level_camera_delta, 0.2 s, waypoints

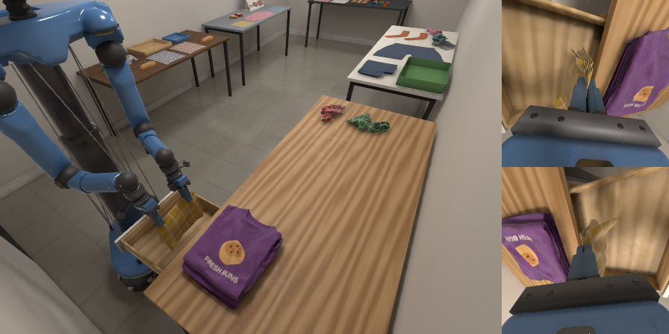R -405 872 608, 33 93 -18, -77 38 51, 2. L -317 888 746, 30 93 -23, 78 -37 -50, 7. Base. Camera 1798, -3 68 73, 100 4 0

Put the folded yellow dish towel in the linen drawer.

R512518492500499500498 L512519493500499500497 B500500500
